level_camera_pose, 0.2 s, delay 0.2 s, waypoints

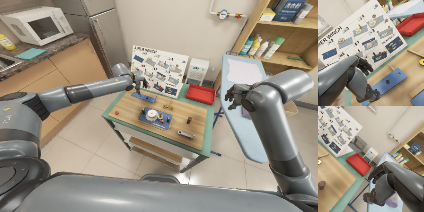R 329 380 311, -1 100 1, 25 0 97, 38, tips 17 19 124, 26 74 125, 6 74 125, -13 40 67. L -118 513 539, 6 100 -3, -44 0 -90, 57, tips 17 -10 124, 27 -84 125, 6 -83 124, -13 -40 67. Camera 613, 0 79 61, 100 0 0
R582595328499600501525500597038t500500500i500500500m500500500r500500500 L471628385506600497456500410057t500500500i500500500m500500500r500500500

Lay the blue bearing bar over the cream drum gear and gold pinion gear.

R582595328500600500525500597038t499501500 L471640384507600496455500411058t500501500
